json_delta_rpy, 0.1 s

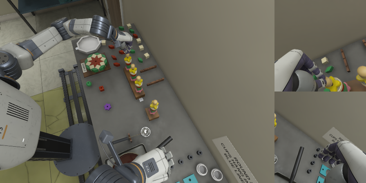R 572 -201 279, 0 0 -100, 98 20 0, 70, tips 15 5 124, 21 89 126, 4 90 126, -12 90 121, -28 92 108. L 570 339 210, 1 0 -100, -89 -45 -1, 0, tips 14 -43 124, 16 -54 126, 7 -44 66, -10 -40 59, -21 -40 54. Camera 536 -194 773, 7 44 -89, 98 -18 -1

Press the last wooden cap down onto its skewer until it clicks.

{"left": {"position": {"x": -0.3, "y": -0.3, "z": 2.0}, "middle": {"middle_x": 0.0, "middle_y": 0.0, "middle_z": -1.0}, "little": {"little_x": -0.4, "little_y": -0.9, "little_z": -1.3}}}
